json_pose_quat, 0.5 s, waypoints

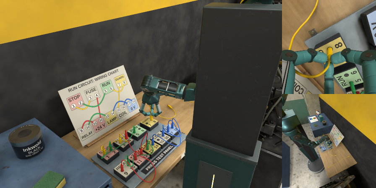R 92 415 72, 1 2 -100, -93 -36 -1, 8, tips 0 -13 137, 11 6 134, -10 6 134. Base. Camera -763 -89 757, 73 48 -48, 53 -85 -4
{"arm": {"position": [0.092, 0.415, 0.072], "rotation": [0.009, -0.824, 0.566, 0.002], "gripper": 0.008, "thumb": [0.000, -0.013, 0.137], "index": [0.011, 0.006, 0.134], "middle": [-0.010, 0.006, 0.134]}, "base": [0.000, 0.000, 0.000]}

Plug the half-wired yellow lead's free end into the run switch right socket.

{"arm": {"position": [0.100, 0.414, 0.147], "rotation": [0.008, -0.670, 0.725, 0.158], "gripper": 0.023, "thumb": [0.000, -0.020, 0.137], "index": [0.017, 0.010, 0.137], "middle": [-0.017, 0.010, 0.137]}}
